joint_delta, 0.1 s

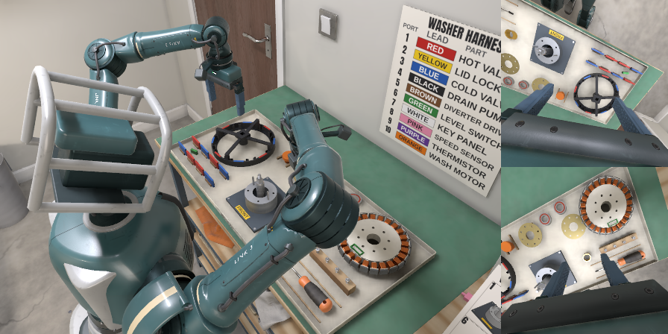R joints 136 17 -121 93 -56 74 -107, 471 -65 216, 19 -4 -98, -21 -98 0, 59. L joints 145 47 -126 93 -55 97 -132, 434 282 280, 0 -1 -100, -20 98 -1, 110. Torso joints 338. Base. Camera 19 -561 878, 36 65 -67, 83 -55 -7

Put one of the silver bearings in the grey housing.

R438425466427456444536500 L512585474520447522484500 B500500500
